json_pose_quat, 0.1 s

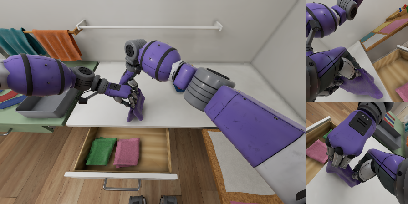R 536 96 933, -1 -33 -94, 0 94 -33, 1, tips 17 35 125, 21 51 126, 4 49 127, -12 47 121. L 453 99 934, 0 -33 -94, 0 94 -33, 0, tips 13 -37 124, 21 -52 126, 2 -50 127, -12 -48 122. Base. Head 0 52. Camera 141 0 1356, 62 0 -78, 0 -100 0
{"right": {"position": [0.536, 0.096, 0.933], "rotation": [0.006, -0.001, -0.986, 0.166], "gripper": 0.001, "thumb": [0.017, 0.035, 0.125], "index": [0.021, 0.051, 0.126], "middle": [0.004, 0.049, 0.127], "ring": [-0.012, 0.047, 0.121]}, "left": {"position": [0.453, 0.099, 0.934], "rotation": [0.001, 0.002, -0.986, 0.167], "gripper": 0.000, "thumb": [0.013, -0.037, 0.124], "index": [0.021, -0.052, 0.126], "middle": [0.002, -0.050, 0.127], "ring": [-0.012, -0.048, 0.122]}, "base": [0.000, 0.000, 0.000], "head": [0.000, 0.902]}

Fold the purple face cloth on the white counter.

{"right": {"position": [0.546, 0.098, 0.930], "rotation": [0.003, -0.001, -0.986, 0.168], "gripper": 0.000, "thumb": [0.020, 0.075, 0.103], "index": [0.018, 0.025, 0.112], "middle": [0.006, 0.036, 0.119]}, "left": {"position": [0.462, 0.102, 0.931], "rotation": [0.001, 0.002, -0.985, 0.171], "thumb": [0.020, -0.077, 0.103], "index": [0.019, -0.027, 0.114], "middle": [0.005, -0.035, 0.119], "ring": [-0.012, -0.047, 0.122]}, "head": [0.000, 0.903]}
